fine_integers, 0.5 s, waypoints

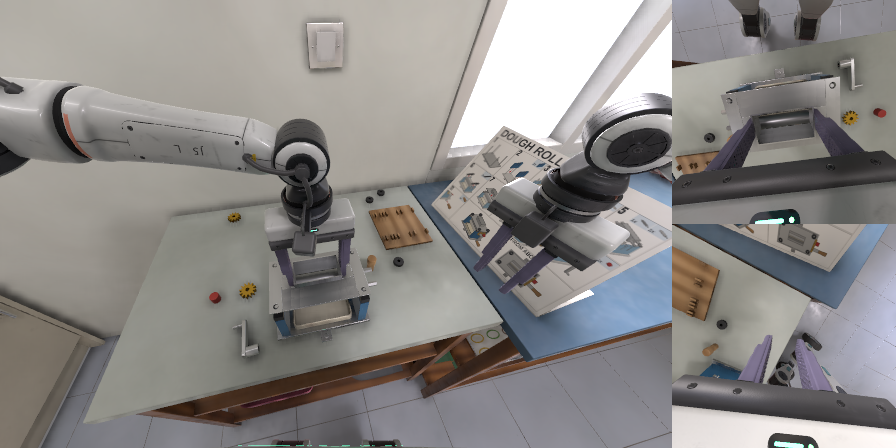R 367 -287 177, 1 0 -100, -87 -49 -1, 40. L 391 38 142, 0 -1 -100, -20 98 -1, 91. Base. Head 0 46. Camera 151 0 531, 70 0 -72, 0 -100 0
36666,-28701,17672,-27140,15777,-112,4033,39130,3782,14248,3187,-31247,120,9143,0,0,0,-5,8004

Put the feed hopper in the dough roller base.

36660,-28715,17672,-27139,15775,-113,4033,39159,3762,13846,3187,-31254,103,8145,0,3,-1,-27,8003
